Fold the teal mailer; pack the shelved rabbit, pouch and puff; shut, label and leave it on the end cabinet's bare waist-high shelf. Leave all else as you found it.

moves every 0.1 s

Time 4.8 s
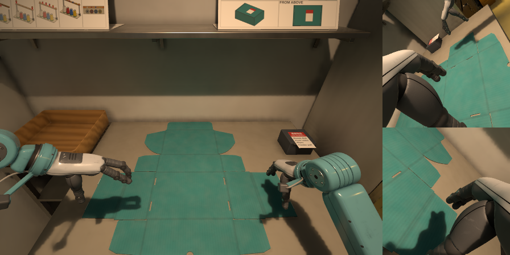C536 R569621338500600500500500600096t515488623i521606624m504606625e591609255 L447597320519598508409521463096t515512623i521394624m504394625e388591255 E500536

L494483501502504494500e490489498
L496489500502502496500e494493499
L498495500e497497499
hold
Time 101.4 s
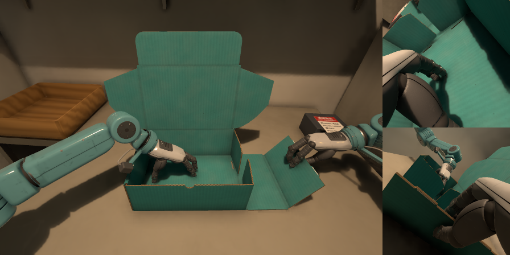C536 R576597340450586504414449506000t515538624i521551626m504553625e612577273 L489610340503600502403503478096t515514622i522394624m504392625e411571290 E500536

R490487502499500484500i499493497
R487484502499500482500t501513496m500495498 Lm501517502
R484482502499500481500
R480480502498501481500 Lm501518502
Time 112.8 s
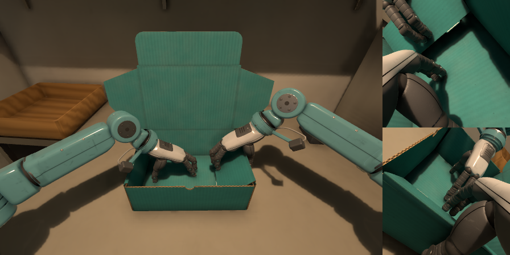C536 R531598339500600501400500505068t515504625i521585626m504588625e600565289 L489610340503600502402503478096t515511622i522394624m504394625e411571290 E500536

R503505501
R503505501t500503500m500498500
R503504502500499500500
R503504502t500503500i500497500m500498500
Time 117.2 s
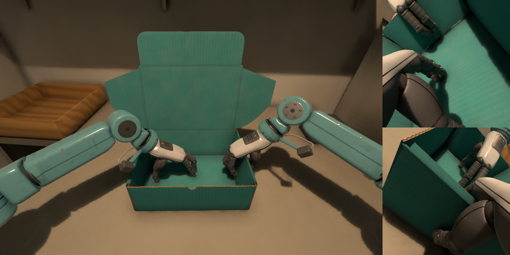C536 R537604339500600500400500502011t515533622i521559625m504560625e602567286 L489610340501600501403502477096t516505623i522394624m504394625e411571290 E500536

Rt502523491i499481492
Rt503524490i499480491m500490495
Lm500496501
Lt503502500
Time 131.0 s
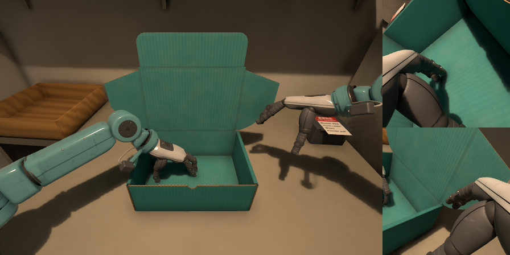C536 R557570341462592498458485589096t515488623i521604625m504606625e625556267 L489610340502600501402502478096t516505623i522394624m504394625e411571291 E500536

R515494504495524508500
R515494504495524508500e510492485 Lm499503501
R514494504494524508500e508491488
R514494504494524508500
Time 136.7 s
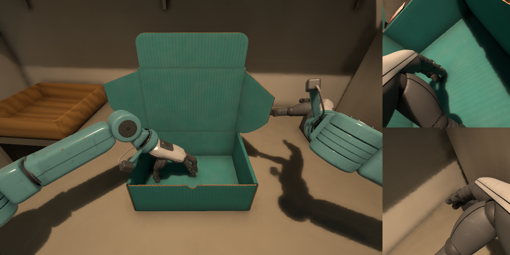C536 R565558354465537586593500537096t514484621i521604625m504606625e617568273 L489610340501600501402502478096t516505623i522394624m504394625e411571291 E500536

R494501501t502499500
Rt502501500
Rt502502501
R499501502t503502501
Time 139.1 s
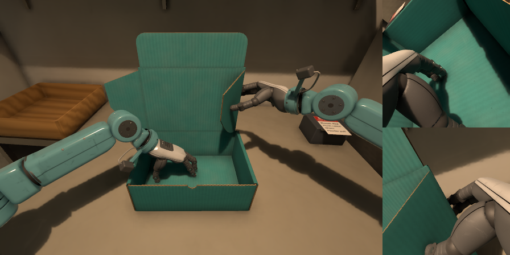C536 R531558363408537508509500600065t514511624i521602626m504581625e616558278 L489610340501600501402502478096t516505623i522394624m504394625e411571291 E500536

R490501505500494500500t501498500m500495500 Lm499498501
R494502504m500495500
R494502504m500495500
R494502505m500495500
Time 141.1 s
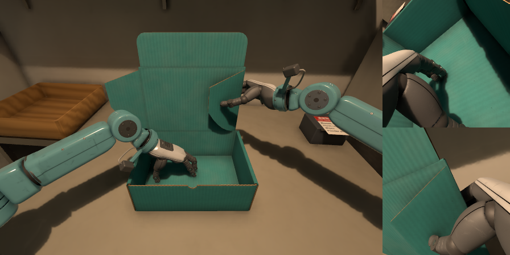C536 R525558365407537503503500600033t516524623i521586629m504557624e611558283 L489610340501600501402502478096t516504623i522394624m504393625e411571291 E500536

Ri500497499m501488497
Rt500507499i500497498m501489497 Lm498499501
Rt500509498i500497498m501490497
Rm500492498
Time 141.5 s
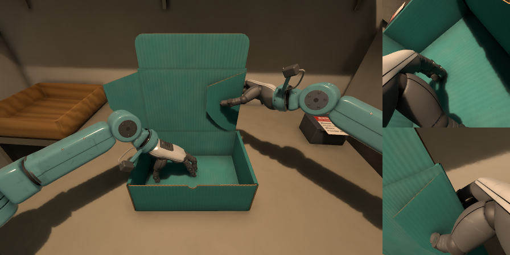C536 R525559365407537503503500600024t515528623i521582627m505550624e611558283 L489610340501600501402502478096t516504623i522394624m504393625e411571291 E500536

Rt499503500i500501499m500493499
Rt499504499i500501499m500492498
Rt500507499i500499500m500491497
Rt500510498i500497500
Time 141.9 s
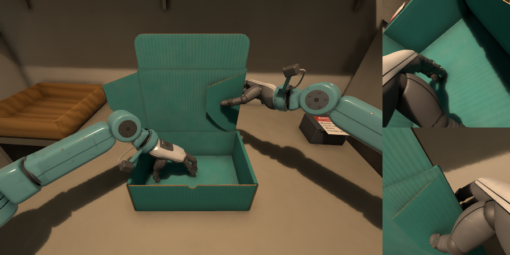C536 R525558366407537503504500600023t515526624i521581626m504548625e611558283 L489610340501600501402502478096t516504623i522394624m504394625e411571291 E500536

Rt500513497i500496500m500492496
Rt500514496
Rt501516496i500493499m501490495
Rt501518496i500493499
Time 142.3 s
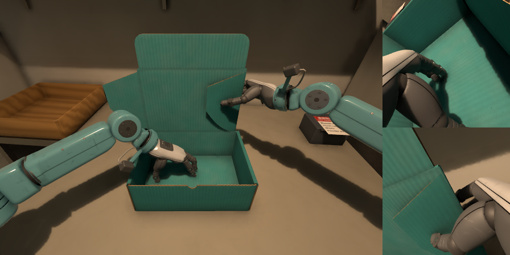C536 R525558365407537503504500600020t514528623i521577626m503548626e611558283 L489610340501600501402502478096t516504623i522394624m504393625e411571291 E500536

hold
Rm502489494
hold
Rm503487493
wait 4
Rt500516495m504487492 Lm499499501
hold
hold
hold
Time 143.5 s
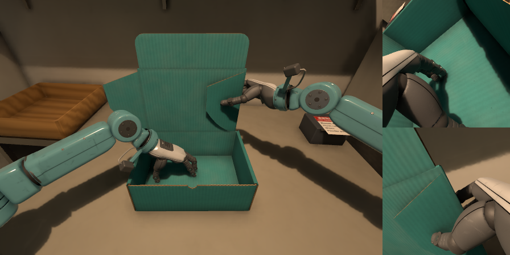C536 R525558366407537503503499600016t514529624i521572625m502549626e611558283 L489610340501600501402502478096t516504623i522394624m504394625e411571291 E500536

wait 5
Rt499516496m503486492
hold
hold
hold
Rt498515495m500487493
hold
hold
hold
hold
Lm499499500
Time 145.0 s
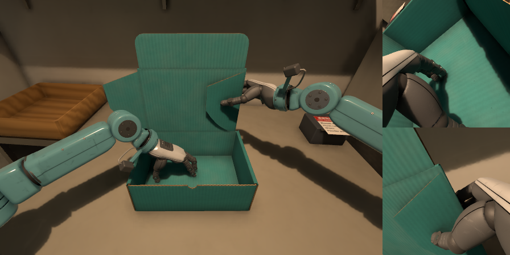C536 R525558365407537503503500600016t514530624i521572625m505549627e611558283 L489610340501600501402502478096t516504623i522394624m504394625e411571291 E500536

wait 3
Lm499499501
hold
Lm499499502
hold
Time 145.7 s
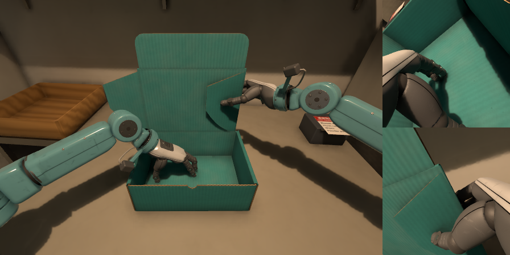C536 R525558365407537503503500600016t514530624i521572625m505549627e611558283 L489610340501600501402501478096t516505623i522394624m504394625e411571291 E500536

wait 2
Lm498499501
Rt499514496m500486492
Rt499512497m500488493
Rt499505499m500495498
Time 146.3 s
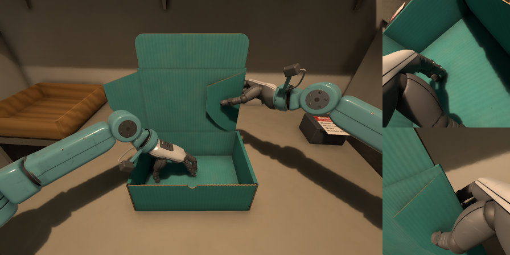C536 R525558365407537503504500600016t514529624i521572625m504549627e611558283 L489610340501600501402502478096t516504623i522394624m504394625e411571291 E500536

R499502502t501500500m502500500
R499502502t501499500i500501500m503501500
R499500503t500499500i500503500m501502500
Rt500498499i500504500m501502499
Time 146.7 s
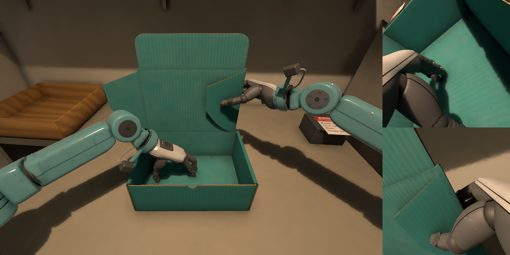C536 R525558365407537503503500600019t515527625i521572625m505551627e611558283 L489610340501600501402502478096t516504623i522394624m504394625e411571291 E500536

R499499503t500496499i500505500m501505499
Rt501490500i500510501m501512499
R499500502t501484500i500515501m500528498
R500500502t502478499i500518500m499529498 Lm499499501
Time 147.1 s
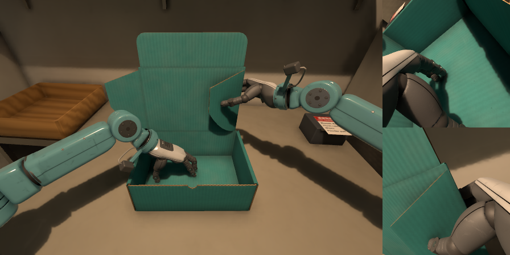C536 R525557365407537503503500600043t514517624i521584626m506565626e610558283 L489610340501600501402502478096t516504623i522394624m504394625e411571291 E500536

R500500503t502475498i500518499m498526499 L495520499
R500500503t502473497i500513499m499520500 L495512499
Rt503476496m499517501 L496500499
R504503500i500505499 L498480499498500502500
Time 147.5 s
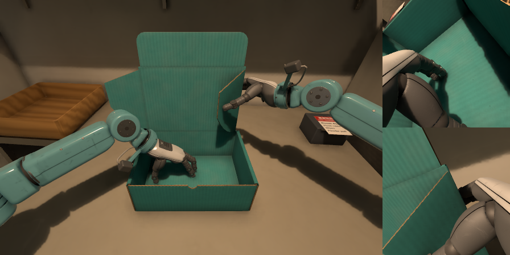C536 R525557365407537503503500600094t516489622i521602625m505593625e611558283 L488610339501600500402501478096t518506623i522394624m504391625e411570290 E500536

R511505496t500492496 L500458499t499503500m499503501
R516505494t499500500 L502445499t497504500m501502500
R518504494t497510504e512499489 L501446499t497504500m501501499e502471509
R520502494t499513505i500499500 L495455501499496499500e496475504
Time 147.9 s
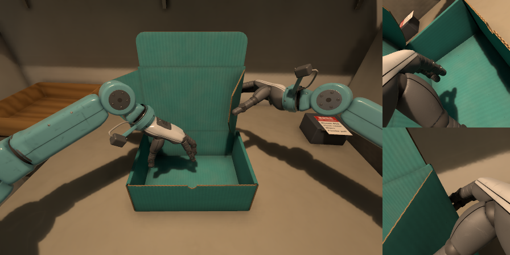C536 R531558363407537503504500600096t516480620i521606624m504601626e615558279 L488589339499600499402499478096t516510623i522394624m504394626e412560293 E500536

R524501493t499511504i500497501 L488465501498490496500t499502500
R534501491i500497501 L480477502496484494500
R544501490t499504501i500496501 L475487503495479492500
R547501491 L472492503495476491500
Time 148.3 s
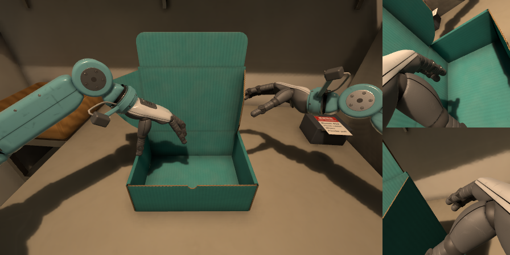C536 R545559360407537503504500600096t515491624i521602625m504601626e621558271 L481578339508600495410505458096t515513623i522394624m504393625e404557290 E500536

R542501491 L471492503495476491500
R530501488502497497500 L470493503495476491500
R519501483504493494500 L471493503495476491500
R515501474507488491500 L471493502495476491500
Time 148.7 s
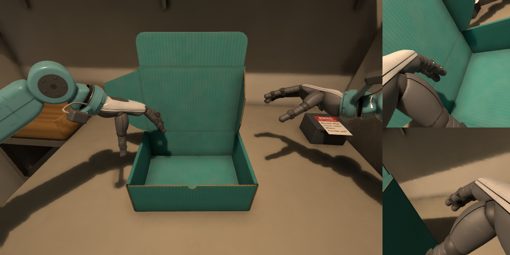C536 R559559354409541500499497600093t515493624i521601625m504601626e626559263 L469575340523597494432512428096t515512623i522394624m504393625e392558281 E500536

R518501465510484487500 L471492502495476492500
R518501462512482485500 L472493502495476492500
R513502463512481485500e509491484 L472492502495476491500
R501504469511481485500 L471493502495476491500
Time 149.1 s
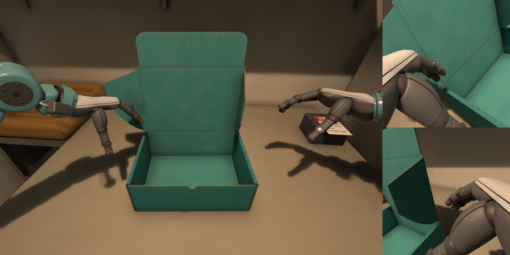C536 R566560339420559488473484595094t515493624i521601625m504601626e631556255 L458571342537593498463513408096t515512623i522394624m504393625e383557272 E500536

R490506474511481485500 L471493502495476491500
R483507478512481484500 L471493502495476491500
R480507479512481485500 L472493502495476491500e487491482
R480507479511482485500 L472492501495476491500
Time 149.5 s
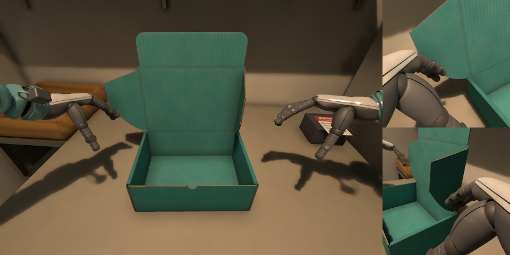C536 R562563329438576481448478582094t515493624i521601625m504601626e630555257 L447568342547588506494509401096t515512623i522394624m504393625e377555264 E500536

R480508479511482485500 L472492501495476491500
R477508481511482485500 L474493502497476491500
R473509484511482485500 L476494504499476491500
R464511491510483487500 L481495507503477491500
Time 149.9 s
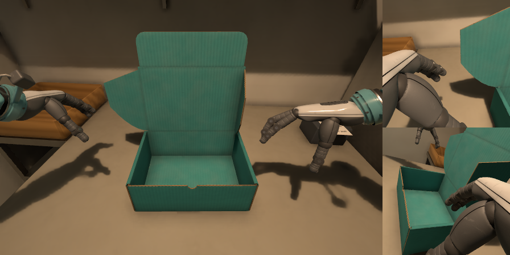C536 R552567320465592482421481558094t515493624i521601625m504601626e627556262 L435564344555581522534502406096t515512623i522394624m504393625e373552257 E500536

R455514499510485488500e476501536 L486497510507477492500
R449516505509486488500 L489498511509477492500
R446516507509486488500 L489499511510477492500
R446517507509486489500 L489498512510477492500
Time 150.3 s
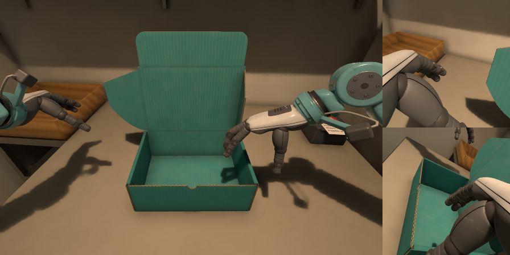C536 R532574321486598490408490537094t515493624i521601625m504601626e614556279 L429562349552570549564506423096t515512623i522394624m504393625e373554256 E500536

R448518506509487490500 L490497512511477492500
R459525505507490492500 L491497512511477491500
R473535504505493494500 L490498512511477491500
R487545504503496497500 L491498512510477492500e514513519
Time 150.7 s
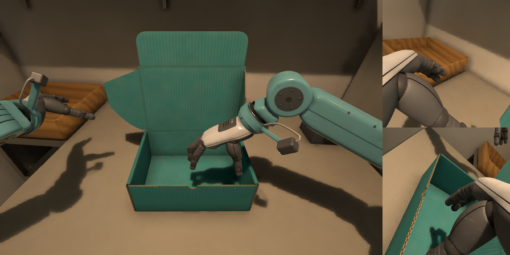C536 R516582323499600498403499523094t515493624i521601625m504601626e599559290 L425561355541556572584507447096t515512623i522394624m504393625e377560261 E500536

R496551504 L491498513510478492500
R500551503 L493498516510479493500
R500546502 L497499518508481494500
R500535502e502513494 L502499520505487495500
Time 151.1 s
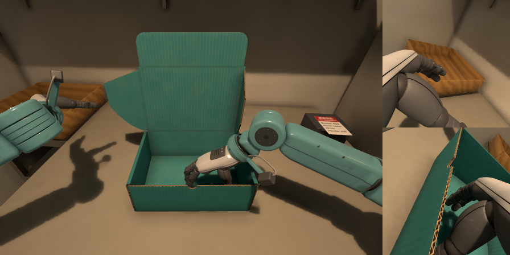C536 R514606325500600500402500520094t515493624i521601625m504601626e599569287 L421559363518540590598501479096t515512623i522394624m504393625e385566271 E500536

R500524501 L506499520503493498500
R500515500 L505500514
R501516499
R502516499t501501500
